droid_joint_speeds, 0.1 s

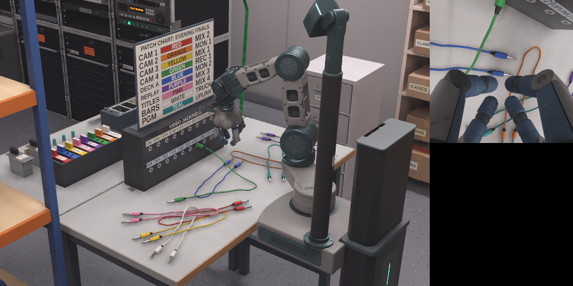R joints 38 -56 1 123 32 49 105, 514 -129 984, 14 -32 -94, -39 -89 24, 21, tips 0 -20 157, 20 0 157, 0 20 157, -20 0 158. Torso joints 580. Base. Camera -863 1605 2016, 58 -69 -43, -77 -64 0

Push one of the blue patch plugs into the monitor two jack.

[0.49, -0.39, 0.22, -0.34, -0.16, 0.36, 0.62, 0.87, 0.000, 0.000, 0.000, 0.000, 0.000, 0.000, 0.000, 0.000, 0.000, 0.000, 0.000, 0.000, 0.009, 0.000, 0.000, 0.00]
